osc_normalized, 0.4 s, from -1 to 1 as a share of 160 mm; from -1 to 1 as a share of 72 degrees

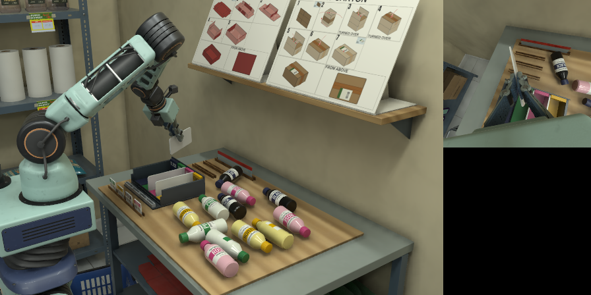R 552 299 178, 55 29 -78, 51 -86 4, 3. Base. Camera -231 -1136 726, 53 78 -34, 83 -56 -1

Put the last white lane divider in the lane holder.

[-0.476, 0.019, -0.171, 0.020, 0.008, -0.337, 1.00, 0.000, 0.000, 0.000]
